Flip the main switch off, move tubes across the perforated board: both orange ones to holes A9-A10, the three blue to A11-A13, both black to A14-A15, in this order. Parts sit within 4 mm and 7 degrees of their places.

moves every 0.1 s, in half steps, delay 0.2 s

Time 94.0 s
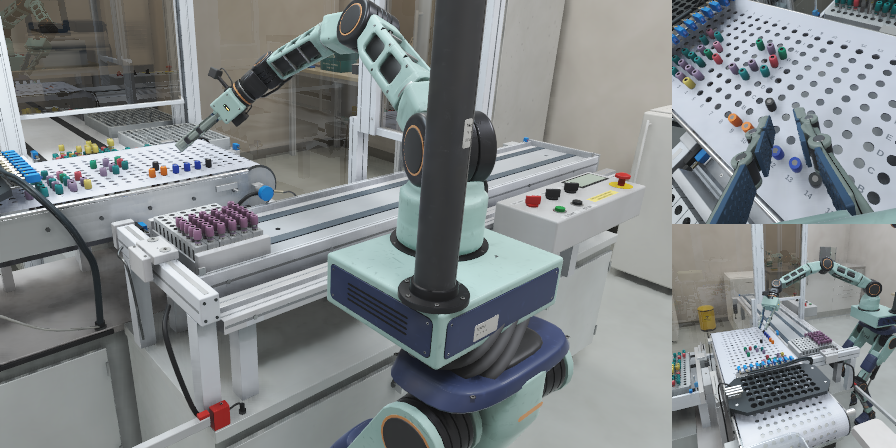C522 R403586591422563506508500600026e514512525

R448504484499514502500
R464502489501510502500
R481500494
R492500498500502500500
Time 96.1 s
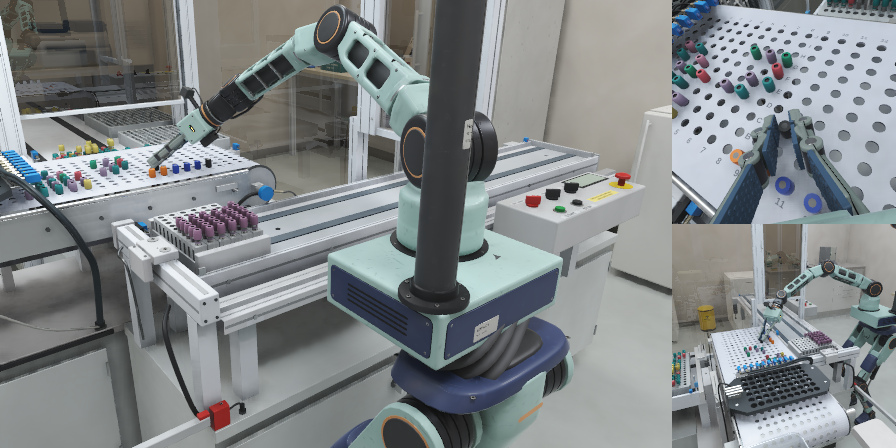C522 R391595587423562515519500598015e505516523

hold
R500492500
R500474500
R500452500
R500430500
R502418501
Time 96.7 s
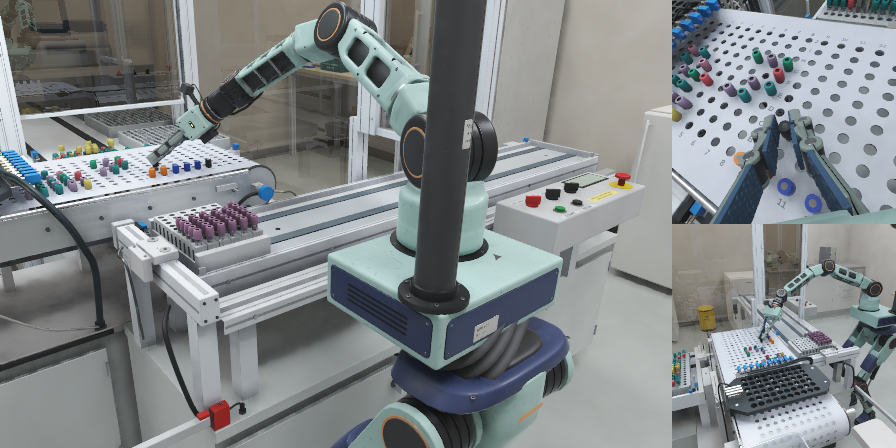C522 R391590587423561515519500598015e505513522

R506414502500498500500
R526426510500494500500
R558454522500488500500
R586478534500482500500
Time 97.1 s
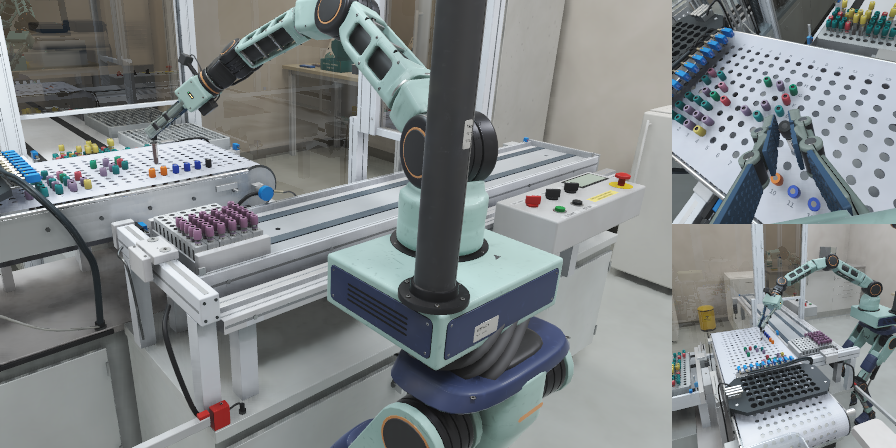C522 R393573588423562514517500598015e507505518

R601494539498478499500
R601502539498478499500
R599504538500480500500
R584514532500482500500
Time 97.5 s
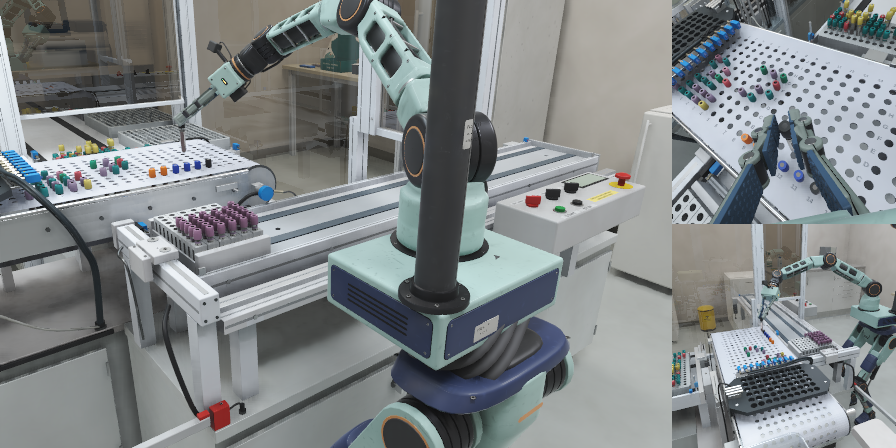C522 R413570596422562503503500600015e518507524

R565528526498486499500
R539536516498492499500
R515534507500496500500
R502522501
